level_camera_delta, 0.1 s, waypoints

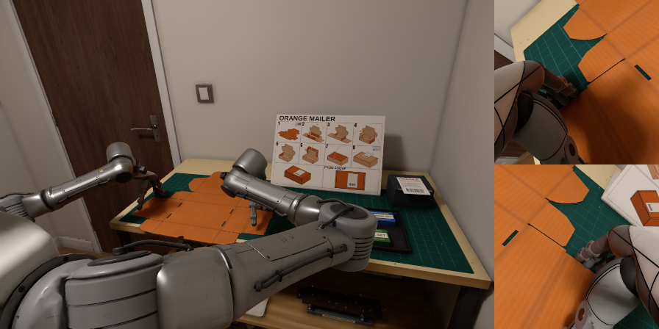R -3 544 799, -5 99 -14, 32 15 93, 104, tips 9 -10 133, 25 112 135, 7 111 136, -11 113 131. L -408 545 935, -5 99 -13, -32 -14 -94, 104, tips 9 10 133, 25 -113 135, 6 -110 136, -11 -113 131. Base. Camera 1419, -3 41 91, 100 7 0

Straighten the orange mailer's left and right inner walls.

R489504464498503501500t500500500i500500500m499495500r500500500 L486502461498503501500t500500500i500500500m500503501 B500500500
